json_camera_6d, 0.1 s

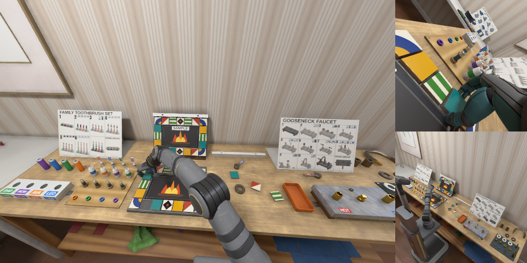R -270 237 705, -1 75 66, -100 -7 6, 39, tips 13 12 104, 18 63 105, 4 64 105. Base. Camera 616, 0 -83 -55
{"arm": {"position": [-0.270, 0.237, 0.705], "rotation": [-0.092, 0.660, -0.746, -0.996, -0.066, 0.065], "gripper": 0.039, "thumb": [0.013, 0.012, 0.104], "index": [0.018, 0.063, 0.105], "middle": [0.004, 0.064, 0.105]}, "base": [0.000, 0.000, 0.000]}

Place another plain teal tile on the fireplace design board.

{"arm": {"position": [-0.271, 0.239, 0.707], "rotation": [-0.092, 0.660, -0.745, -0.996, -0.067, 0.064], "gripper": 0.024, "thumb": [0.014, 0.026, 0.102], "index": [0.018, 0.053, 0.103], "middle": [0.004, 0.060, 0.104]}, "base": [0.000, 0.000, 0.000]}
